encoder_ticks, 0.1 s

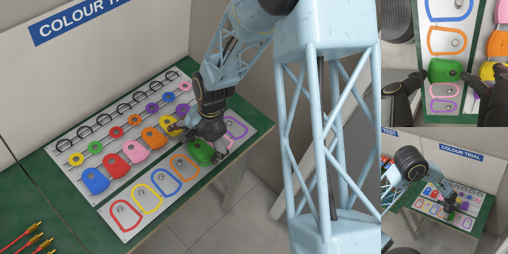R joints 28 47 5 113 -10 20 -22, 602 -238 39, 0 0 -100, 99 13 0, 78, tips 0 -53 176, 30 113 166, 0 48 177, -30 113 166. Torso joints 599. Camera 186 172 951, 44 -38 -81, -58 -81 6
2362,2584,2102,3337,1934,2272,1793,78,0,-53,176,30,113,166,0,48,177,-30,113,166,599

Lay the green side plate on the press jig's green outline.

2362,2589,2101,3335,1934,2271,1793,63,0,-49,176,30,113,166,0,42,176,-30,113,166,599
